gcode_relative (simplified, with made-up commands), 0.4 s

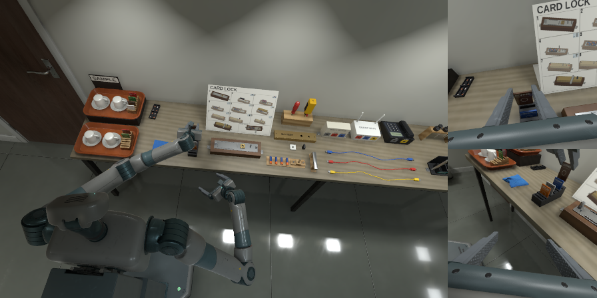R 449 -347 46, 52 54 -66, 72 -69 0, 118. L 763 -220 135, 82 -1 -58, -2 -100 0, 45. Base. Camera -106 -382 1427, 49 -2 -87, 7 -100 6

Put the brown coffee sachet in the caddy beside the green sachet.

T2 G91 G1 X-10.4 Y57.1 Z28.4 A-0.2 B0.0 C-3.2 S43.4
